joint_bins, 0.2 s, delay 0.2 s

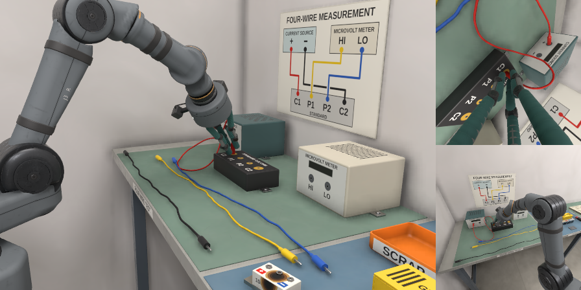R joints -5 27 18 103 30 30 -31, 724 -113 70, 65 2 -76, 36 88 33, 14. Torso joints 555. Base. Camera -175 -633 333, 82 51 -24, 53 -85 0

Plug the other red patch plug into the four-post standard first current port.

128 128 128 129 131 126 127 0 128 128 128 128
